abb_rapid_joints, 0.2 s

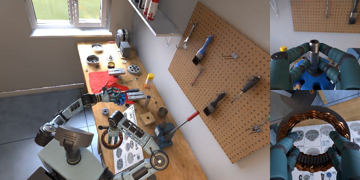R joints -54 146 92 119 126 -94 52, 312 -61 280, 0 0 -100, 82 57 0, 60, tips 17 -41 138, 19 35 138, -19 34 139, -19 -40 138. L joints 46 26 -22 128 -146 62 -68, 545 63 406, 82 -57 0, -57 -82 0, 8, tips 18 11 130, 19 -13 131, -19 -14 131, -19 12 130. Torso joints 729. Base. Camera -141 -281 1281, 65 23 -72, 50 -84 19
T_ROB_R: MoveAbsJ [-54.3,146.5,92.4,118.8,126.4,-94.2,52.5], vmax, fine, tool0;
T_ROB_R: g_MoveTo 59.5;
T_ROB_R: Set_thumb [16.9,-40.7,137.8];
T_ROB_R: Set_index [18.6,35.0,138.5];
T_ROB_R: Set_middle [-18.6,34.4,138.7];
T_ROB_R: Set_ring [-18.6,-40.3,138.1];
T_ROB_L: MoveAbsJ [46.3,26.1,-22.1,128.4,-145.6,62.3,-67.9], vmax, fine, tool0;
T_ROB_L: g_MoveTo 8.2;
T_ROB_L: Set_thumb [18.1,11.0,130.1];
T_ROB_L: Set_index [18.6,-13.4,130.7];
T_ROB_L: Set_middle [-18.6,-14.1,130.8];
T_ROB_L: Set_ring [-18.6,11.8,130.2];
Set_torso [729.4];
Set_base [0.0,0.0,0.0];

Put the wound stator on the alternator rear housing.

T_ROB_R: MoveAbsJ [-53.8,146.5,92.9,118.9,127.0,-94.4,52.9], vmax, fine, tool0;
T_ROB_R: g_MoveTo 111.7;
T_ROB_R: Set_thumb [30.7,-93.9,111.0];
T_ROB_R: Set_index [18.6,104.0,102.5];
T_ROB_R: Set_middle [-18.6,103.6,102.7];
T_ROB_R: Set_ring [-18.6,-103.5,101.9];
T_ROB_L: MoveAbsJ [46.4,26.1,-21.9,129.1,-145.7,62.5,-67.6], vmax, fine, tool0;
T_ROB_L: g_MoveTo 0.0;
T_ROB_L: Set_thumb [18.6,-11.0,117.9];
T_ROB_L: Set_index [18.6,22.0,108.0];
T_ROB_L: Set_middle [-18.6,21.6,107.9];
T_ROB_L: Set_ring [-18.6,-21.0,108.5];
Set_torso [730.5];
Set_base [-2.1,0.6,0.0];
